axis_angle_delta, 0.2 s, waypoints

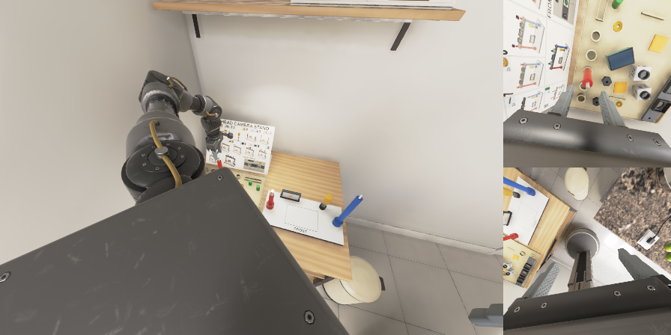R 351 -160 536, 0 0 -100, 0 -100 0, 110. L 293 741 179, 0 0 -100, -73 -68 0, 47. Base. Head 58 49. Camera 92 66 836, 35 56 -75, 85 -53 0

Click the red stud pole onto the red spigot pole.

right position: 0.0 0.0 0.0
left position: 0.1 0.0 -1.3; rotation: 0.71 -0.70 -0.08 0.1
base: 0.0 0.0 0.0
head: -0.1 0.0
